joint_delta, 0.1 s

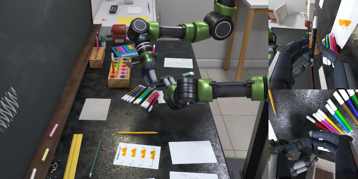R joints -21 7 92 53 -103 99, 412 24 92, -18 14 -97, 40 -89 -21, 0, tips 0 -11 128, 12 6 131, -12 6 130. L joints -5 -26 106 40 -64 -74, 362 11 96, 39 -91 -15, -6 14 -99, 17, tips 0 18 145, 12 -17 147, -12 -16 146. Torso joints 657. Base. Camera 326 1044 734, 13 -83 -54, -99 -14 -2

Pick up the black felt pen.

R500500500500500500501t500501499i500499500m500498499 L501499501500499500503t500502501i500499500m500498501 B500500500
